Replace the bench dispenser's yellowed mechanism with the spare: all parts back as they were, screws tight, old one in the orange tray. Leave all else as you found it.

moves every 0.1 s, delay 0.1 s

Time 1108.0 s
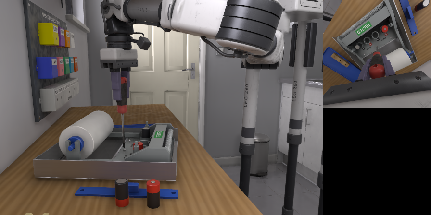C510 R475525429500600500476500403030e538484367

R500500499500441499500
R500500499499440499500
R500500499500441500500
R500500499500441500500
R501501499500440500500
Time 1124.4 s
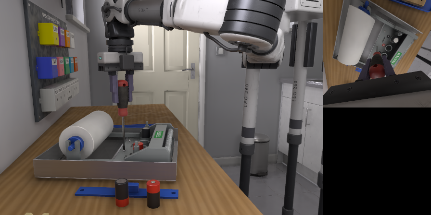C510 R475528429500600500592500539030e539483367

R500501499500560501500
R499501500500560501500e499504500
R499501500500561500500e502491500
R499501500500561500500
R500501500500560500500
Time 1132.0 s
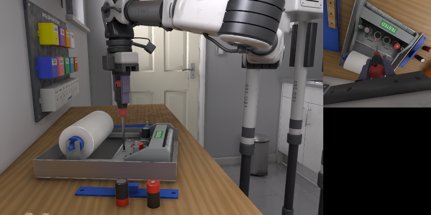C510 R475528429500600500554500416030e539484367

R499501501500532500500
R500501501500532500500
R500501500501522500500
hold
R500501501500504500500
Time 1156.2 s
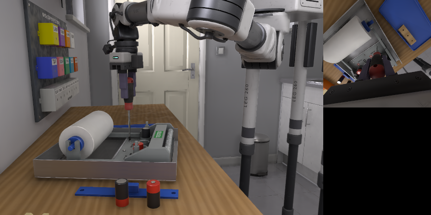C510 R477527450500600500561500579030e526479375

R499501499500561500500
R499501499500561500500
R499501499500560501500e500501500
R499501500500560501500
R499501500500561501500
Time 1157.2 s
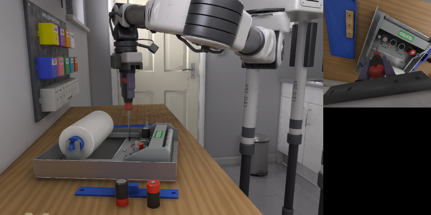C510 R476527450500600500535500406030e525484375

R500501500500560500500e501494500
R500501501500560500500
R500501501500561500500
R500501500500557500500
R501501500500537500500
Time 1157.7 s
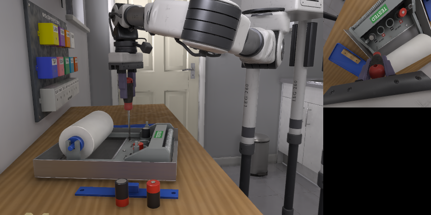C510 R476528450500600500436500423030e524486375

R501501500500515500500
hold
R500501500
R500500500500498500500
R500495500500486500500
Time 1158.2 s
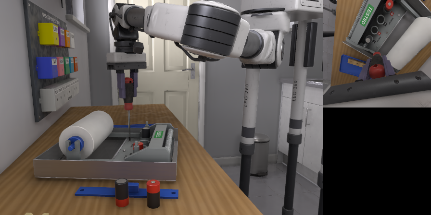C510 R476528450500600500427500432030e524487375

R500491500500471499500
R499491500500456499500
R499496499500446499500
R499500499499441500500
R500501499499440500500
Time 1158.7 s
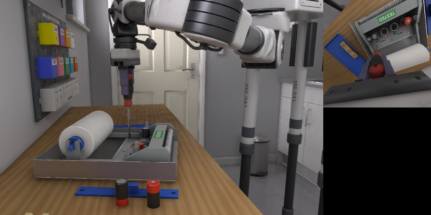C510 R476525450500600500495500400030e525480375

R501500499500441500500
R500500499500441500500
R500500499500440499500
R500500500500440499500
R501500500500440500500
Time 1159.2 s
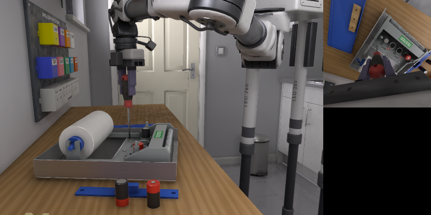C510 R476525449500600500584500445030e528471376

R501500499500440500500
R501500499500440500500
R501500500500440500500e503492502
R501500501499440500500
R500500501500440499500e498504500
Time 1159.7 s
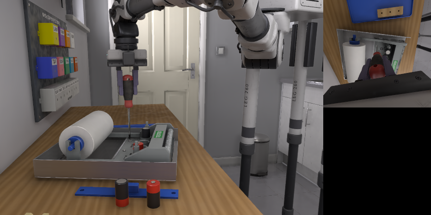C510 R477525449500600500589500546030e530464377

R500500500500440499500e499501500
R501501501500440500500e498505500
R500501501499440500500e499500501
R500500501499440500500e499499501
R500500500500440500500e499501501
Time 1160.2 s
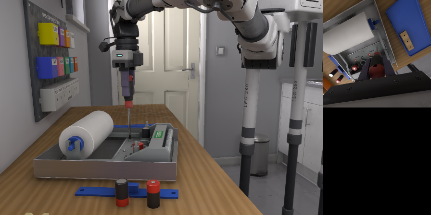C510 R477526450500600500504500600030e530465377

R500500501500440500500
R500500501500440499500e498503500
R499500501499444499500e498501500
R499501501500463500500
hold
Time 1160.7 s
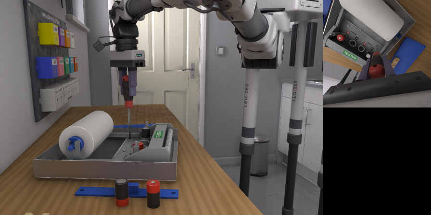C510 R476526450500600500422500562030e529465377

hold
hold
R501503500
R501506500500502500500
R501505499500511500500
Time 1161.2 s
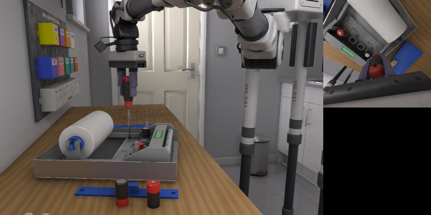C510 R477527450500600500421500561030e530465377

R500502499500524500500
R500501499500540500500
R500501499500553500500
R500501499500559500500
R500501499500561500500
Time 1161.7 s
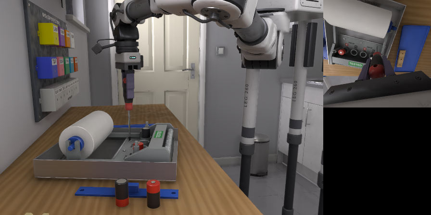C510 R477527450500600500481500598030e528471376

R500501499500561500500e494522498
R500501499500561500500
R500501499500561500500
R500501499500561500500
R500501499500560501500
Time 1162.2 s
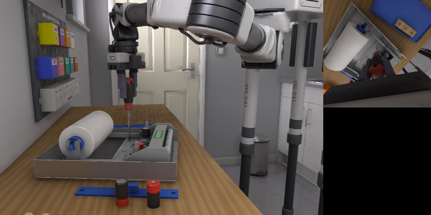C510 R477528450500600500577500564030e526481375

R499501499500560500500
R499501499500561500500e499499501
R499501500500561500500
R500501500500560501500
R500501500500561501500e498505501
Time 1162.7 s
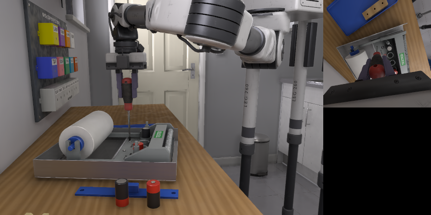C510 R476528449500600500593500464030e525484375

R499501500500561500500e501493500
R500501500500561501500
R500501501500560501500
R500501500500560500500e500498500
R500501500500561500500e500492502
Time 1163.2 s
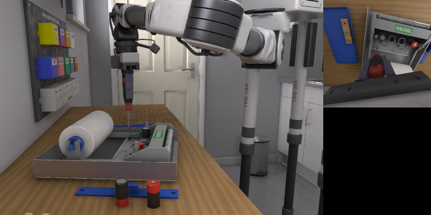C510 R476528450500600500514500401030e525484375

R500501500500561501500
R501501501500561501500
R500501501500557500500
R500501500500537500500
R500501500500515500500
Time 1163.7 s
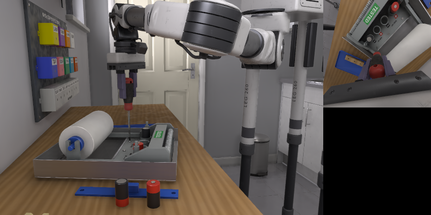C510 R476528450500600500428500431030e524487375

hold
hold
R500495500499486500500
R500490500499470500500
R500491500499455499500
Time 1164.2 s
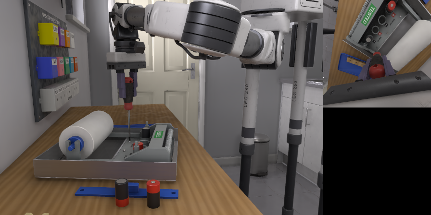C510 R476526450500600500440500420030e524484375

R500496499500446499500
R499500499500442500500
R499500499500440500500
R500500499500440500500
R500500499500440500500
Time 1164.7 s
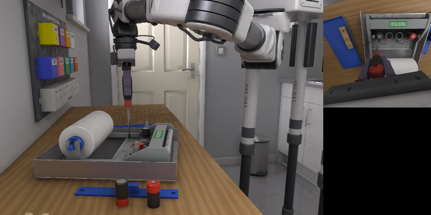C510 R476525449500600500535500406030e527476375

R501501499500440500500
R500500500500440499500
R501500500500440499500
R501500500500440500500
R501500499499440500500
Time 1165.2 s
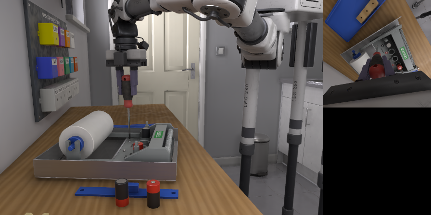C510 R476525449500600500599500484030e530467376

R501500500500440500500e501496501
R500500500500440500500
R500501501500440500500e498506499
R501500500499440499500e499501501
R501500501500441499500e498504500
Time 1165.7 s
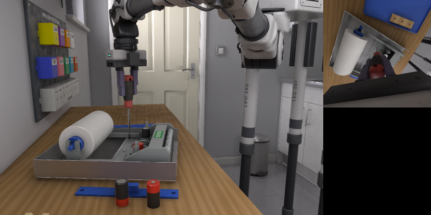C510 R477526449500600500563500578030e530465377

R500500501500440500500e500500500
R500501501500440500500e500499501
R500501501499440500500e498501501
R500500501499440499500
R499500501500440500500e498503500
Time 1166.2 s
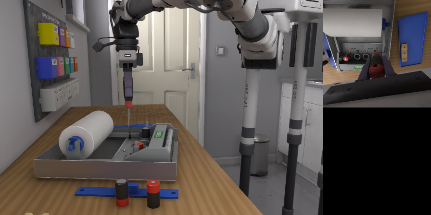C510 R477526450500600500463500593030e530464377

R499500500500444500500e499502501
R500500500500463500500
R500500500
hold
hold
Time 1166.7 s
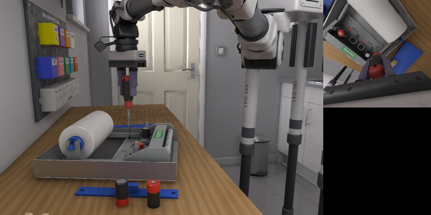C510 R477526450500600500421500561030e530464377

R500503500500500500500
R500506501500502500500
R500505501500511500500
R500502500500524500500
R500501499500539500500
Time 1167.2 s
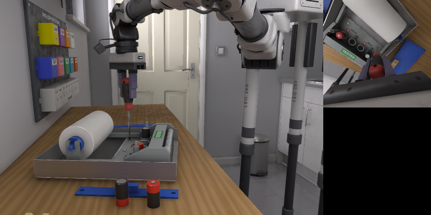C510 R476528450500600500431500573031e529466377

R501501499500550500500
R500501499501556500500
R500501499500557500500
R500501499500557500500e495521497
R500501499500558501500
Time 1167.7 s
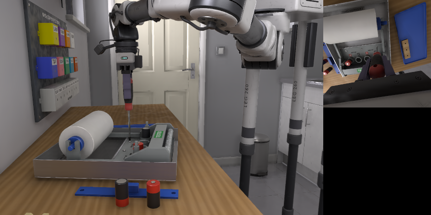C510 R477528450500600500518500598030e527475375

R500501499500558500500
R499501499500557500500
R499501499500557500500
R499501499500557500500
R500501499500557501500
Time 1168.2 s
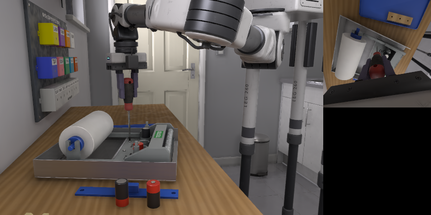C510 R476528450500600500593500537030e525483375

R500501499500553501500e502497499
R499501499500535500500
hold
hold
hold
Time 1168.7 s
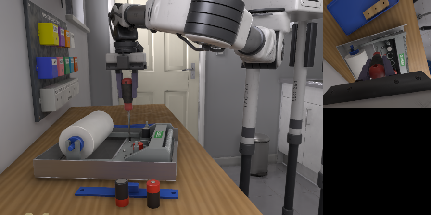C510 R476528450501600500599500487030e525482375

R500501500500525501500
R500501500500550501500
R500501501500562501500e500499500
R500501501500559500500e501493500
R500501501500539500500
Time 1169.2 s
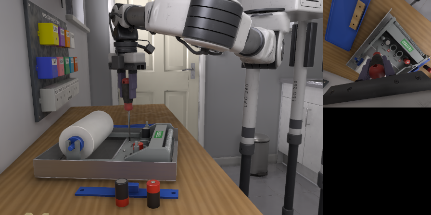C510 R476528450500600500564500423030e525483375

hold
R500501500
R500501500500501500500
hold
hold
